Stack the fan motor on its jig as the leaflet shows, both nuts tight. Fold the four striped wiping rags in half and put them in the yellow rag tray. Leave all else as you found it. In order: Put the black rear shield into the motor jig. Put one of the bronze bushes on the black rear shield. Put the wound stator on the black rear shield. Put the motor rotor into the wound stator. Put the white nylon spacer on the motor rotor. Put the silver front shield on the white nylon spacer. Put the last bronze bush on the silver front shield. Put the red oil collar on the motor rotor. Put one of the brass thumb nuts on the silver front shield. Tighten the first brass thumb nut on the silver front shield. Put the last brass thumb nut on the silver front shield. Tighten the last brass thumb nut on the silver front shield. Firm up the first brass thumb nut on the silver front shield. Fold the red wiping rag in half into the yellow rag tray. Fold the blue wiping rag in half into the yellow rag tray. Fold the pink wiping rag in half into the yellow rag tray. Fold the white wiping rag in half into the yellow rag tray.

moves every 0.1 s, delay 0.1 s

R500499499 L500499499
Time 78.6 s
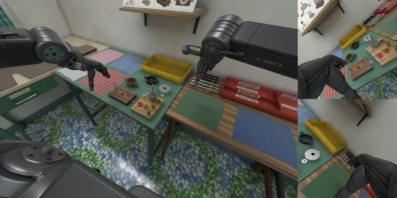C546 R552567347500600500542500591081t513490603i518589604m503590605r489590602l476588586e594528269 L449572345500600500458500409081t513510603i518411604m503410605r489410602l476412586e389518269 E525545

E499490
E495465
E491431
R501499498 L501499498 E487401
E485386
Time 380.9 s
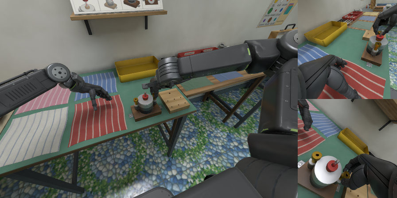C546 R507591346499600499480501598014t511526604i520552605m504553605r491536547l482535543e587530313 L448597338539583459465472410081t513510603i518411604m503410605r489410602l476412586e392555266 E480545

R500499499500539499500e454464505
R500498499500539499500e451462501
R501498499500540499500e448463498
R501499499501540499500e447465495
R501499499501540499500e446468492
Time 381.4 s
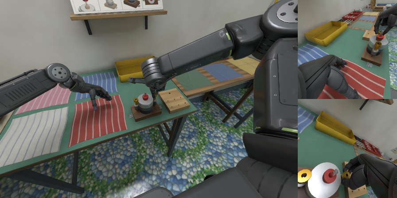C546 R507591346499600499531501595014t511526604i520553605m504553605r491536547l482535543e572517314 L448597338539582459465472410081t513510603i518411604m503410605r489410602l476412586e393555266 E480545

R501498499501540499500e447471490
R501498499500537499500t506517494i498491497m500491496e451476489
R501498499500533499500e457482490
R501498499500524500500t509517494i498490497e467488492
R501499499501515500500
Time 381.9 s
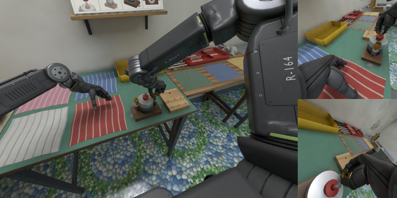C546 R508591346500600499572501569014t511526604i520553605m505553605r491536547l482535543e553506311 L448597338539582459465472410081t513510603i518411604m503410605r489410602l476412586e393555266 E480545

hold
Rt503517494m500492497
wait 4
R501499500t501517494
R502499500
hold
R502499500
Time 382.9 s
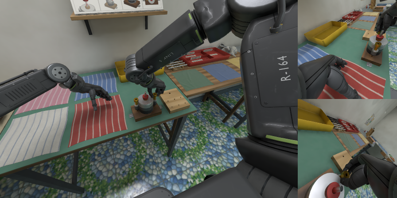C546 R508591346500600500578500562014t513526604i520553605m504552605r491536547l482535543e548504309 L448597338539582459465472410081t513510603i518411604m503410605r489410602l476412586e393555266 E480545

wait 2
Rt500509498i499495499m500497499
Rt500501500i500501500m500501500
Rt500499500
Rt500499500i500502500m500502500
Rt500499500i500502500m500502500
Rt500498499i500503500m500503500
Rm500503500
Rt501498499
Rt501499500
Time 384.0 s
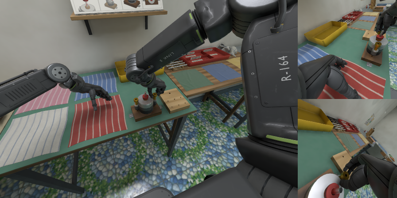C546 R508591346500600500578500562022t513521604i520557605m504556605r491536547l482535543e548504309 L448597338539582459465472410081t513510603i518411604m503410605r489410602l476412586e393555266 E480545

Rr500500503l500500502
R500499499500494500500t499500500m501501500r500499503l500499502
R500499499500484500500r500498506l501498505
R500499499500471500500r500500504l500499503
R501499499500459500500r500500503
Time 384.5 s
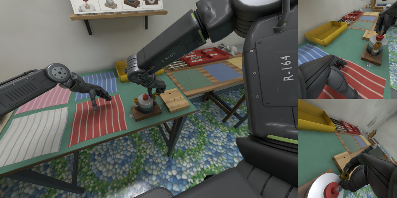C546 R508591346500600500572500569024t513520604i520557605m505558605r491534551l482533546e549504309 L448597338539582459465472410081t513510603i518411604m503410605r489410602l476412586e393555266 E480545

R501500499500450500500r500500503l500500501e545506499
R500500498500445500500r500500502l500500501e562523506
R500500498500443501500e574541510
R500499499500443501500r500500501l500500501e580558511
R501499500500443501500l501500501e577565506
